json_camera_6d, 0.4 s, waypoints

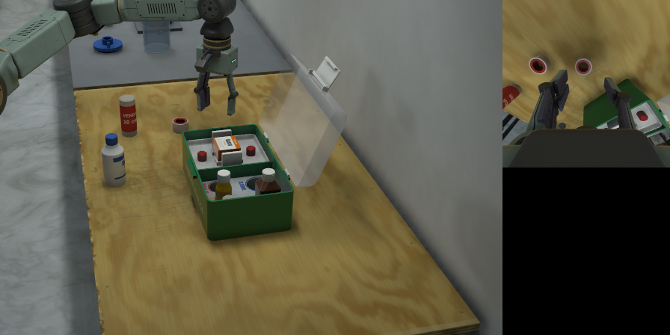R -81 -150 1766, -2 86 51, 89 24 -38, 62. Base. Camera 883, 2 -86 -51
{"arm": {"position": [-0.081, -0.150, 1.766], "rotation": [0.450, -0.446, 0.774, 0.893, 0.243, -0.380], "gripper": 0.062}, "base": [0.000, 0.000, 0.000]}

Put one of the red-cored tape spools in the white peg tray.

{"arm": {"position": [-0.083, -0.133, 1.788], "rotation": [0.502, -0.437, 0.746, 0.865, 0.273, -0.422], "gripper": 0.062}, "base": [0.000, 0.000, 0.000]}
